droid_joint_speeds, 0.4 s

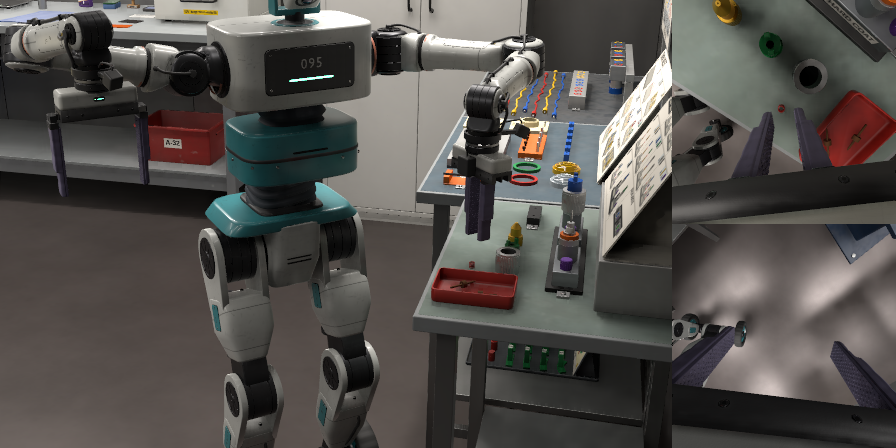R joints 11 104 6 103 108 -103 14, 342 -487 245, 0 0 -100, 0 -100 0, 128. L joints 93 40 -96 95 92 -86 147, 490 193 80, 0 0 -100, 100 4 0, 28. Torso joints 387. Base. Camera 1883 -815 771, -83 42 -37, 45 89 -1

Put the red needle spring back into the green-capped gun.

[0.00, 0.00, 0.00, 0.00, 0.00, 0.00, 0.00, 0.00, -0.02, -0.01, -0.01, 0.04, -0.03, 0.02, 0.02, 0.78, 0.000, 0.000, 0.000, 0.000]
